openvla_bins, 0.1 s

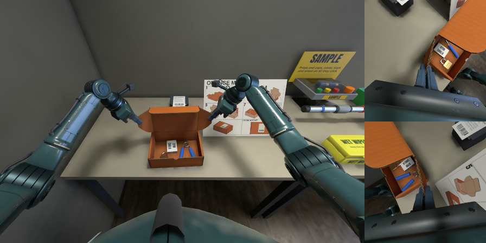R 129 -18 653, -48 56 68, 29 -63 72, 2. L -191 -2 637, 41 49 76, 51 56 -65, 3. Base. Head -4 43. Camera 608, 0 -73 -68

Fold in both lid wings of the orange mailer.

126 131 125 128 145 142 9 131 130 125 129 111 113 10 128 128 128 128 128
